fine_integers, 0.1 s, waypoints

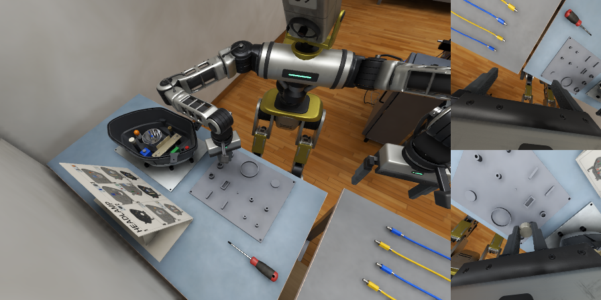R 386 -191 176, 0 0 -100, 61 -79 0, 23. L 459 240 366, 0 0 -100, 0 -100 0, 110. Base. Camera 763 -15 836, -52 -23 -82, -32 94 -7
38583,-19104,17588,29731,10105,-4,2345,45927,23972,36579,31406,3,-1,11000,0,0,0

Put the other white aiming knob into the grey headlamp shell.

35526,-26389,18908,26516,16913,-133,31,45935,23876,36615,31415,4,7,11000,-1,-1,1
